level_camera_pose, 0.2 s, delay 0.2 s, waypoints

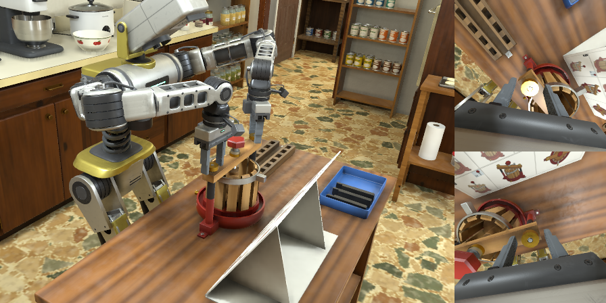R -2 551 1048, 0 100 0, -57 0 -82, 56. L 125 550 1264, 0 100 0, 19 0 -98, 56. Base. Camera 764, 3 44 90, 100 -7 0
R500638512500600500443500418056 L531638566500600500519500402056 B500500500

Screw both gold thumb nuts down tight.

R500638512500600500472500404018 L531638566500600500549500413022
